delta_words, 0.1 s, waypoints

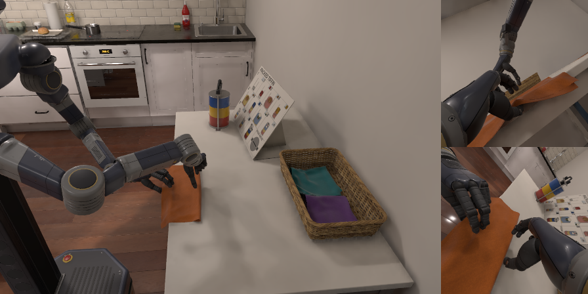R -91 707 857, 16 99 1, -8 0 100, 58, tips 15 10 124, 24 83 125, 6 84 125, -10 41 66, -21 39 60. L -195 747 850, 83 48 -28, -45 88 16, 36, tips 15 -22 124, 23 -73 125, 6 -73 125, -10 -40 66, -21 -39 59. Base. Camera 1604, 0 55 83, 100 0 0

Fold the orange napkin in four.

R down 6 tipaway 0 close 1t500500500i500500500m500500500r500500500l500500500 L right 0 tipleft 1 close 9t500492498i500505499m500505499r500499498l500500498 B499500500
